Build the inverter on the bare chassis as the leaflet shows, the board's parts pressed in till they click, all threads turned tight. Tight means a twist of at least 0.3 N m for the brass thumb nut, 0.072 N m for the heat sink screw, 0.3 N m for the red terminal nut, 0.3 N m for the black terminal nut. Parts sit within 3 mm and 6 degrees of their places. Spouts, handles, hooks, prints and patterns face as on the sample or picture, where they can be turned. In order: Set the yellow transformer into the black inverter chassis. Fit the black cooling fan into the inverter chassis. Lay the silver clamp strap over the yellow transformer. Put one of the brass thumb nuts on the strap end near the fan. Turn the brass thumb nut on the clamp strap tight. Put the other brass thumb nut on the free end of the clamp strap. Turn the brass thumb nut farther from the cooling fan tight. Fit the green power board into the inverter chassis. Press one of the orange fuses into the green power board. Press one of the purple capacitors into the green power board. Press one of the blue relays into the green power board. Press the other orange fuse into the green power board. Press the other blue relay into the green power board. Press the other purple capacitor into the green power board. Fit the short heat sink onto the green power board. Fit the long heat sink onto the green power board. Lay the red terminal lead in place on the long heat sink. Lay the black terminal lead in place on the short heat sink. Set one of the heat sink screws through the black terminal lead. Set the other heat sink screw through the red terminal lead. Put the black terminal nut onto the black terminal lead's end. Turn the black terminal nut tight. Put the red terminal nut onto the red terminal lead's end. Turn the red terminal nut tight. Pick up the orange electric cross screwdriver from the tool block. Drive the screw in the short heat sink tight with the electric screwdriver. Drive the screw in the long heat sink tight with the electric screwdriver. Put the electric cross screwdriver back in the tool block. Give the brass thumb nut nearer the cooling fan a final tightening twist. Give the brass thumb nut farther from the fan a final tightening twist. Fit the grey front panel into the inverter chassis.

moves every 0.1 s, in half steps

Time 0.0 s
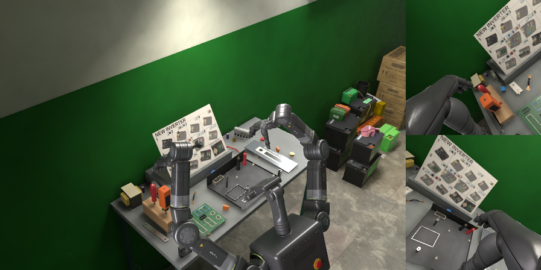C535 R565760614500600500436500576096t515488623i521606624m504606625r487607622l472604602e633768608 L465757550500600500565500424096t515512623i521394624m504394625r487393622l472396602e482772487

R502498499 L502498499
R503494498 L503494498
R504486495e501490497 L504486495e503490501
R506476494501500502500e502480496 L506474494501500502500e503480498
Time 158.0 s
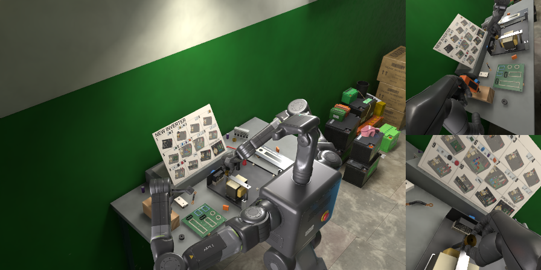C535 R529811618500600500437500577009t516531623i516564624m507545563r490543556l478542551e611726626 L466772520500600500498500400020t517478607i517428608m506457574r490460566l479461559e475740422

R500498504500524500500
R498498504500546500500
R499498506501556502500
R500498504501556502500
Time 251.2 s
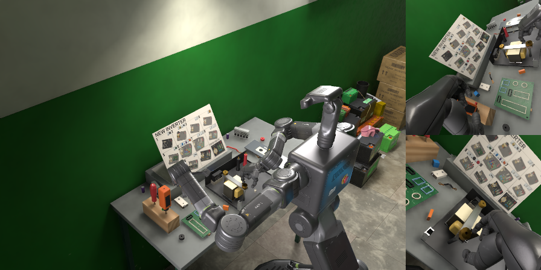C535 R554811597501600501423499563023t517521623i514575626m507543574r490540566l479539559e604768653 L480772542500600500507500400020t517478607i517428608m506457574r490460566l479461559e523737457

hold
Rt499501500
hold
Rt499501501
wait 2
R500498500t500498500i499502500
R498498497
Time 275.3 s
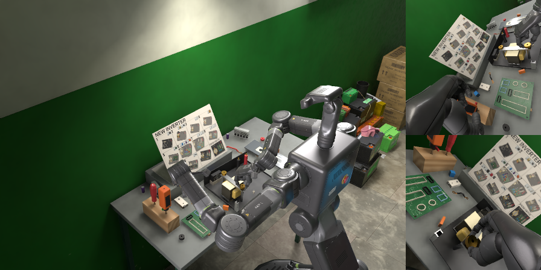C535 R546811592500600500413500549007t508531623i517563625m506545563r490543555l478542551e599759652 L480772542500600500507500400020t517478607i517428608m506457574r490460566l479461559e523736457

Rt518543476
hold
hold
R503498505502516499500t521543476i507462478
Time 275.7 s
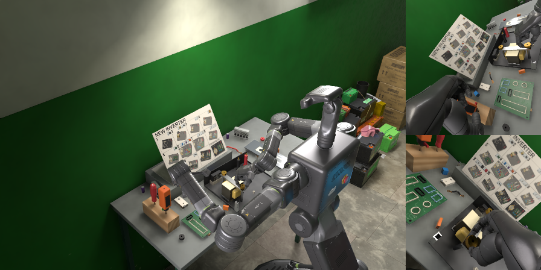C535 R546811592499600500419500558007t506532623i518563624m506545563r490543555l478542551e598760651 L480772542500600500507500400020t517478607i517428608m506457574r490460566l479461559e523737457

R502498503502530499500
R502498503500534500500
R504496502500532500500t522544475i507462479
R504496502502522499500
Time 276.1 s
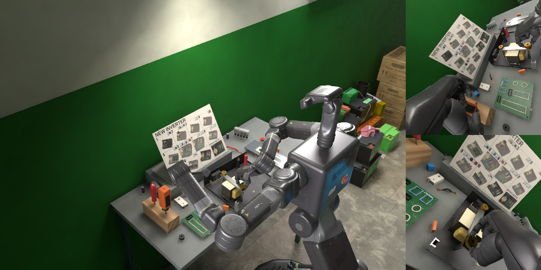C535 R546811592499600500431499572007t505532623i517562624m506545563r490543555l478542551e595763646 L479772542500600500507500400020t517478607i517428608m506457574r490460566l479461559e523737457

Rt525544474
hold
hold
R503498501500500500500
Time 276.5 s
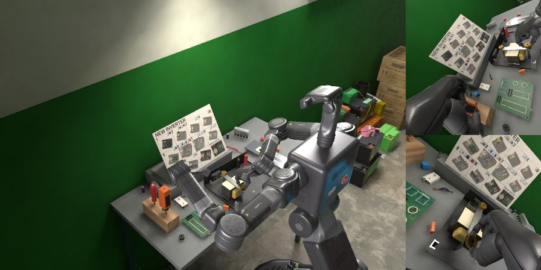C535 R546811592500600501435499576006t505532623i517563624m506545563r490543555l478542551e594764645 L480772542500600500507500400020t517478607i517428608m506457574r490460566l479461559e523737457

hold
hold
hold
Rt517528489i503476490
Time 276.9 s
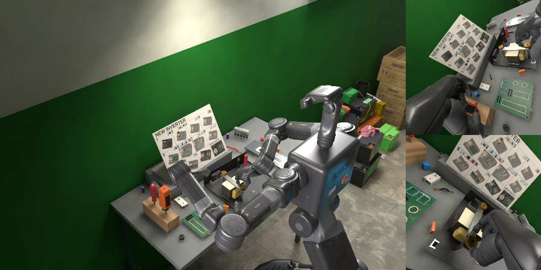C535 R546811592499600501435499576006t505532623i518562624m506545563r490543555l478542551e594764645 L480772542500600500507500400020t517478607i517428608m506457574r490460566l479461559e523737457

Rt503505499i500496499
Rt499499500i497502500
Rt498498500i493503500
Rt500498500i498501500
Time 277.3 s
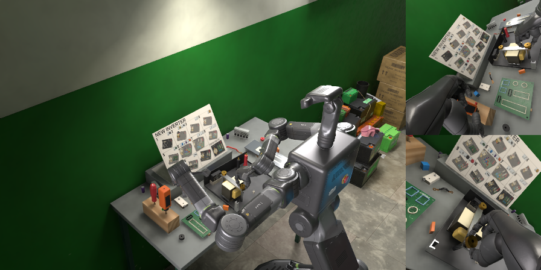C535 R546811592499600501435499576010t504530623i518565625m506545563r490543555l478542551e594764645 L480772542500600500507500400020t517478607i517428608m506457574r490460566l479461559e523737457

Rt501498500i499502500
Rt504492500i498506500m500499503r500498502l500499502
Rt509491501i498509500m500499506r500499503l500499503
Rt508495501i498507500r500498507l501498506
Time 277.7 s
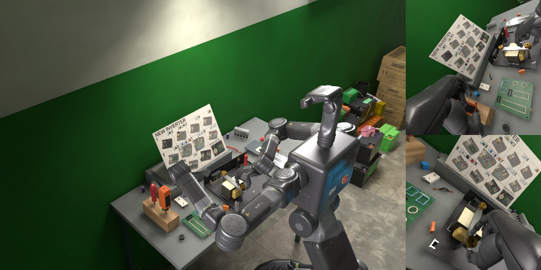C535 R546811592500600501435499576021t510522623i516573625m506544567r490542558l478541553e594764645 L480772542500600500507500400020t517478607i517428608m506457574r490460566l479461559e523737457

Rt506499501i499502500m500500506r500500505l500500504
Ri499497500m500500506r500499503l500500502
Rt502501500r500500502l500500502
Rt501501500m500500503r500500502
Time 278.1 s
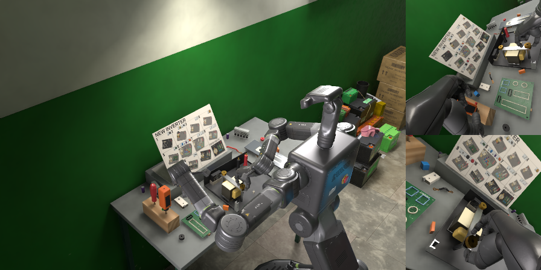C535 R546811592500600501435499576020t514522624i515571625m506543573r490541563l478540557e594764645 L480772542500600500507500400020t517478607i517428608m506457574r490460566l479461559e523737457

Rr500500502
Rr500500502l501500502
hold
hold
Rr500499501l500499501
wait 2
R502474503500502500500 L506506510500490500500t499504500i499495500
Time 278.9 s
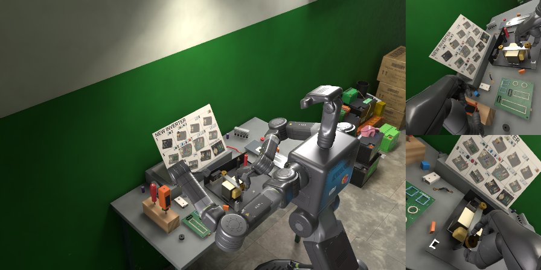C535 R546811592500600501435499576019t514523624i515571625m506543574r490540566l478539560e594764645 L480772543500600500508500400020t517478607i517428608m506457574r490460566l479461559e523737457

R504450509500500500500 L509514518499480503500t499506500i499494500
R517444537500492500500e515450538 L513522525499470503500
R530452569500486500500e540412574 L515526531499464503500
R539462591500482500500e568414587 L517528534499464503500
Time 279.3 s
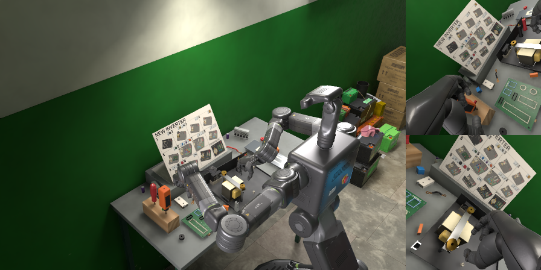C535 R549801599499600501432499573019t515523624i515571625m506543574r490540566l478539560e598753654 L482777547499600499527500404029t516483607i516423608m506457574r490460566l479461559e524736456

R541470602500480500500e595442589 L514528534499464503500
R539472606499478498500e612460582 L511530528499462503500
R535470606499478498500e622470572 L507530522499460503500
R531470604500476500500e630488559 L504530517498460504500
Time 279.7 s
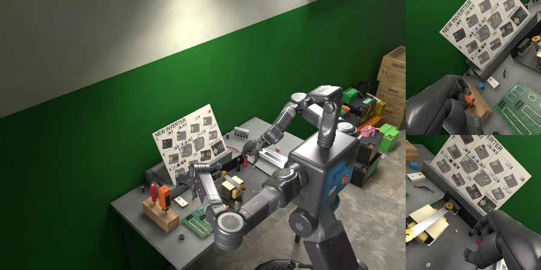C535 R558794624500600500420500560019t515523624i515571625m506543574r490540566l478539560e622743672 L484785553497600497556500417029t516484607i516423608m506457574r490460566l479461559e521737458

R531468604500474500500 L501528513498462504500
R539468601500474500500 L499528510499462503500
R550468596500474500500 L498530508498462501500
R562468589500474500500 L500530507497462502500
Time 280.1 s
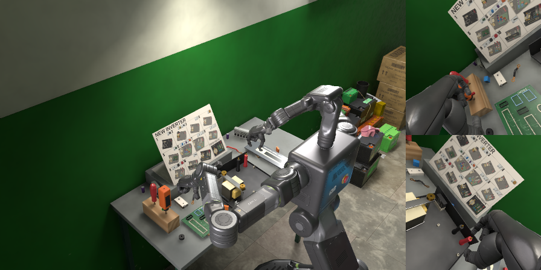C535 R567787645500600500410500543019t515523624i515571625m506543574r490540566l478539560e652740679 L483792555496600495577500436029t516484607i516423608m506457574r490460566l479461559e517739463

R572468582500474500500 L500528504497462502500
R582470573500474500500e639484480 L501528502497462502500
R589470564500476500500 L503528501498462501500
R594470558500476500500 L506530498498462501500
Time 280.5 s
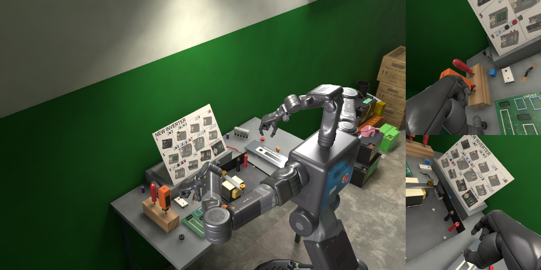C535 R585781660499600500403499525019t515523624i515571625m506543574r490540566l478539560e682737675 L484798555497600492592500460029t516484607i516423608m506457574r490460566l479461559e512743469

R595472556500476500500 L508532497497462502500
R591472560502478499500 L508530497497462502500
R589474564501478497500 L508530497496462500500
R584476565499480498500 L511530498496462500500
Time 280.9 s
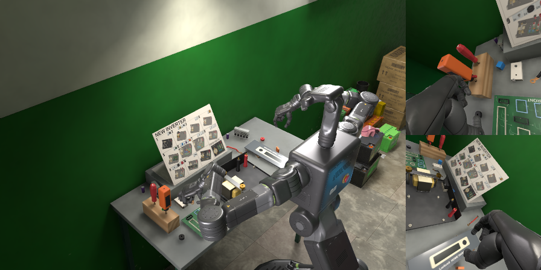C535 R605775673499600500400499509019t515523624i515571625m506543574r490540566l478539560e703738664 L486805554499599489599500488029t516484607i516423608m506457574r490460566l479461559e507748476

R577480560499482498500 L513530499497462499500
R557484549500486500500 L513530499497462499500
R540490533502490499500 L516530499496462500500
R520496516501494497500 L518530503496462500500
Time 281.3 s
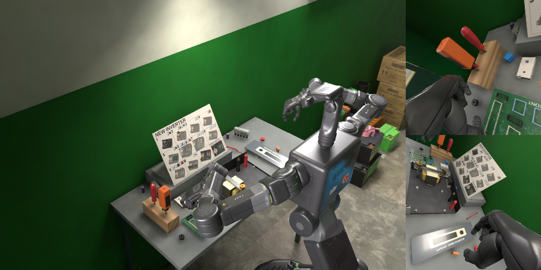C535 R616772683499600500400499500019t515523624i515571625m506543574r490540566l478539560e711738658 L489811554502599487599500516029t516484607i516423608m506457574r490460566l479461559e504754485

R505498504 L518532505497462499500e485526547
L518532510496462498500
L519530514496462498500
L521530518497462499500e489520557
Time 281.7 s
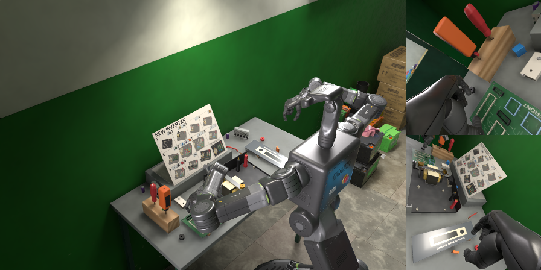C535 R616772683500600500400500500019t515523624i515571625m506543574r490540566l478539560e711738658 L493818556506599486591500540029t516484607i516423608m506457574r490460566l479461559e502761496

L521530522499462498500e486502559
L521528525499464498500e485490562
L520526523497466499500e488492555
L514520517497474499500e493498545
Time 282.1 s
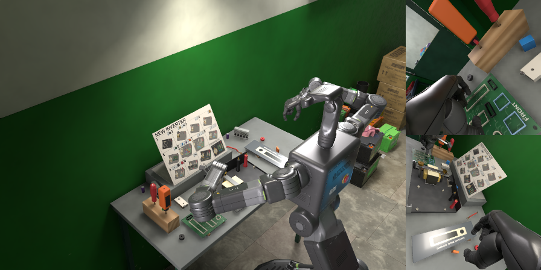C535 R616772683500600500400500500019t515523624i515571625m506543574r490540566l478539560e711738658 L498825562510599487576501565029t516484607i516423608m506457574r490460566l479461559e499760509

L509514511499482498500e498502530
L505506504499490498500
hold
hold
hold
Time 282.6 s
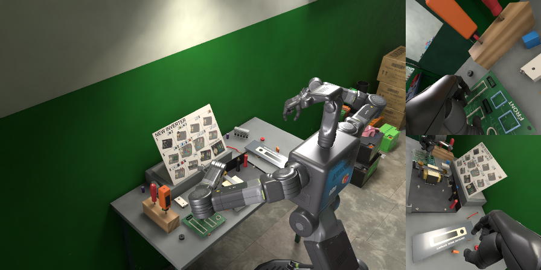C535 R616772683500600500400500500019t515523624i515571625m506543574r490540566l478539560e711739658 L499826563512598487571501570029t516484607i516423608m506457574r490460566l479461559e498761512

hold
hold
R498498497 L496500498
L494502499
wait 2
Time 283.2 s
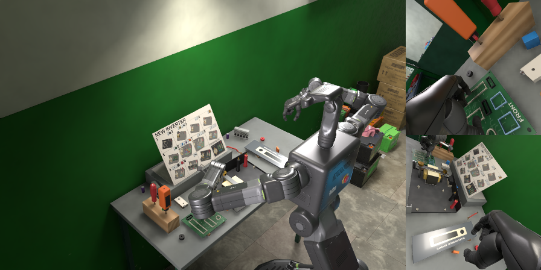C535 R616772683500600500400500500019t515523624i515571625m506543574r490540566l478539560e711739658 L499826563512598487572501570029t516484607i516423608m506457574r490460566l479461559e498761512

R499498498
L500500500
L502520499502500499500e499500503
L502542499502502499500e500500507
L499548498e502508511
